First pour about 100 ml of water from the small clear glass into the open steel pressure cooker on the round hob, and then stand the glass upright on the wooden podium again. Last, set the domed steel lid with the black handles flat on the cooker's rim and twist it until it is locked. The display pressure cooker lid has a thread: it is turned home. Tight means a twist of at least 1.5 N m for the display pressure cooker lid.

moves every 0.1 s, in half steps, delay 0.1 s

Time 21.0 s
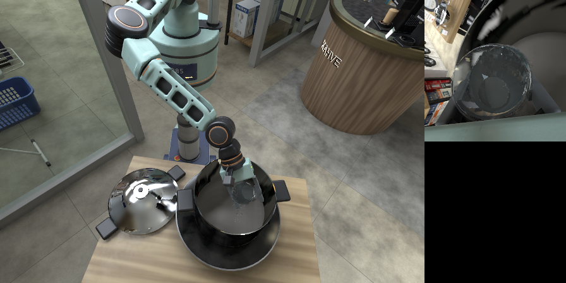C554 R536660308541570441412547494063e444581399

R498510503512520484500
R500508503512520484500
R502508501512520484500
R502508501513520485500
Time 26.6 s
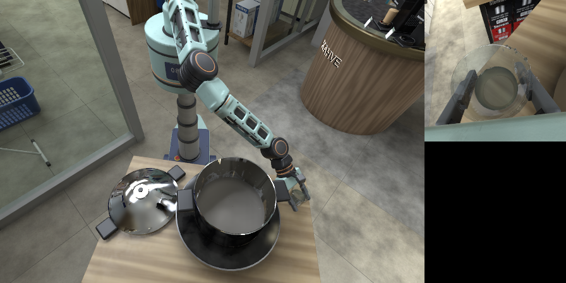C554 R593696321549557434420500440063e493612402

R497516500
R499506502
hold
hold
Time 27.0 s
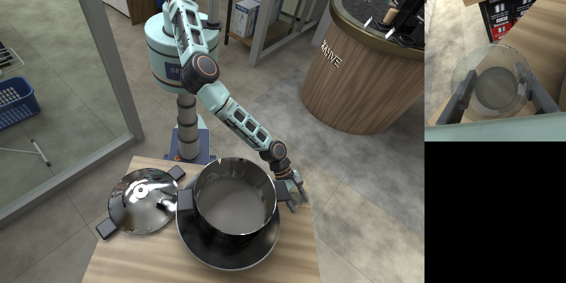C554 R593700321549557434420500440063e494616404

hold
R500500500500500500518
hold
hold
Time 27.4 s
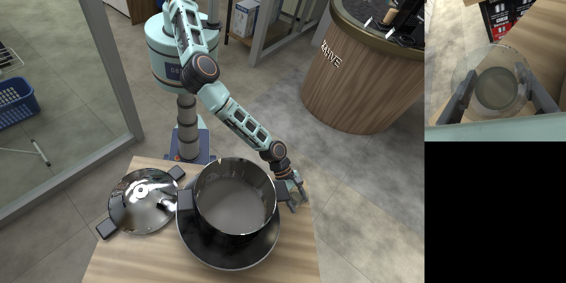C554 R593700321549557435420500440063e495616404

hold
R498498503
R494492508
R487482518
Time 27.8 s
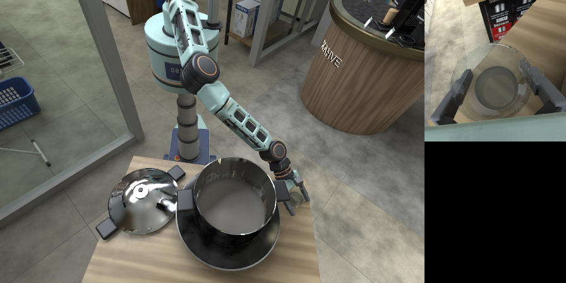C554 R592700322549557435420500440080e495616404

R475466531
R464454546
R456442557e406464479
R451438564500498500500e404462482
